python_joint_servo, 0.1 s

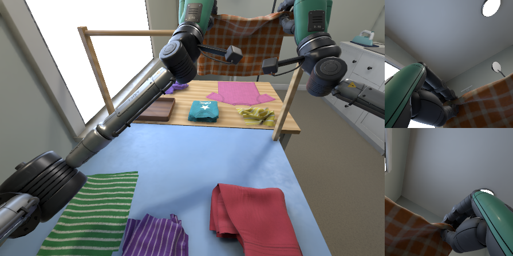R joints 83 49 -67 99 -47 -41 113, 696 -167 1256, 99 15 -4, 4 1 100, 0, tips 15 40 123, 21 53 126, 4 53 125, -12 48 120, -27 58 109. L joints 70 18 -46 93 -34 -38 72, 696 12 1258, 96 -21 -16, -16 3 -99, 0, tips 15 -34 125, 22 -47 125, 4 -48 126, -12 -47 121, -27 -56 109. Torso joints 223. Base. Head 6 29. Camera 157 9 1287, 79 9 -60, 10 -100 -1
right.servo_j([1.451, 0.861, -1.166, 1.726, -0.826, -0.713, 1.972])
right.gripper.move(0.000)
right.move_thumb(0.015, 0.040, 0.123)
right.move_index(0.021, 0.053, 0.126)
right.move_middle(0.004, 0.053, 0.125)
right.move_ring(-0.012, 0.048, 0.120)
right.move_little(-0.027, 0.058, 0.109)
left.servo_j([1.230, 0.313, -0.797, 1.629, -0.596, -0.662, 1.249])
left.gripper.move(0.000)
left.move_thumb(0.015, -0.034, 0.125)
left.move_index(0.022, -0.047, 0.125)
left.move_middle(0.004, -0.048, 0.126)
left.move_ring(-0.012, -0.047, 0.121)
left.move_little(-0.027, -0.056, 0.109)
torso.move(0.223)
base.move(0.000, 0.000, 0.000)
head.move(0.100, 0.498)

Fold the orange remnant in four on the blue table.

right.servo_j([1.537, 0.913, -1.198, 1.802, -0.595, -0.708, 1.831])
right.move_thumb(0.017, 0.054, 0.118)
right.move_index(0.020, 0.044, 0.122)
right.move_middle(0.005, 0.048, 0.123)
left.servo_j([1.285, 0.342, -0.816, 1.686, -0.437, -0.751, 1.147])
left.move_thumb(0.015, -0.044, 0.122)
left.move_index(0.021, -0.044, 0.123)
left.move_middle(0.004, -0.045, 0.125)
left.move_ring(-0.013, -0.046, 0.120)
